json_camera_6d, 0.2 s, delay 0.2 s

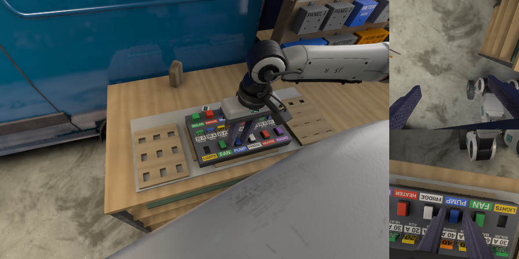R 130 31 528, 0 59 80, -96 22 -16, 32. L -484 147 175, 0 60 80, 77 -51 38, 128. Base. Head -28 53. Camera 504, 0 -59 -80
{"right": {"position": [0.130, 0.031, 0.528], "rotation": [0.273, 0.773, -0.573, -0.962, 0.221, -0.161], "gripper": 0.032}, "left": {"position": [-0.484, 0.147, 0.175], "rotation": [-0.638, -0.617, 0.461, 0.770, -0.513, 0.379], "gripper": 0.128}, "base": [0.000, 0.000, 0.000], "head": [-0.487, 0.934]}

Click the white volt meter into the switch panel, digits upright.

{"right": {"position": [0.128, 0.022, 0.522], "rotation": [0.265, 0.775, -0.574, -0.964, 0.214, -0.156], "gripper": 0.032}, "left": {"position": [-0.484, 0.147, 0.175], "rotation": [-0.638, -0.617, 0.461, 0.770, -0.513, 0.379], "gripper": 0.128}, "base": [0.000, 0.000, 0.000], "head": [-0.488, 0.933]}
